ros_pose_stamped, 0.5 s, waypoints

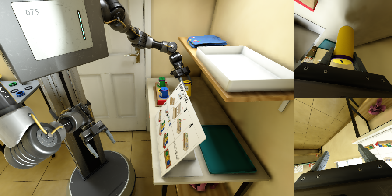R 277 -16 95, 77 6 -64, -7 100 0, 91. L 299 664 156, 70 -19 -69, 30 95 4, 55. Base. Camera 741 -204 700, -57 59 -57, 73 69 -1
right_pose: {position: {x: 0.2774, y: -0.0162, z: 0.0946}, orientation: {x: -0.030, y: 0.904, z: 0.016, w: 0.426}}
right_gripper: {position: 0.0911}
left_pose: {position: {x: 0.2990, y: 0.6642, z: 0.1557}, orientation: {x: 0.147, y: 0.906, z: -0.043, w: 0.394}}
left_gripper: {position: 0.0550}
base: {forward: 0.0000, left: 0.0000, turn_left: 0.000}

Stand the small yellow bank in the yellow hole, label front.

right_pose: {position: {x: 0.2777, y: -0.0163, z: 0.0947}, orientation: {x: -0.030, y: 0.904, z: 0.016, w: 0.426}}
left_pose: {position: {x: 0.1647, y: 0.6342, z: 0.1548}, orientation: {x: 0.398, y: 0.864, z: -0.115, w: 0.285}}
left_gripper: {position: 0.0530}
base: {forward: -0.0002, left: 0.0001, turn_left: 0.000}
